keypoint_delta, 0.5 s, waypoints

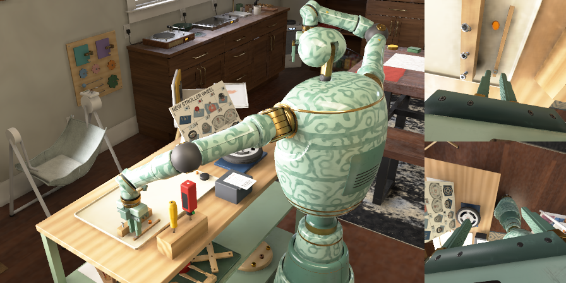R 405 600 1863, 0 100 0, 98 0 -21, 110. L -307 1007 1214, 0 100 -1, 81 0 -59, 20. Base. Camera 1050, -1 47 88, 100 3 0

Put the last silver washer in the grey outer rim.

R499501501502500499502499499 L500519501500500499500501499 B500500501
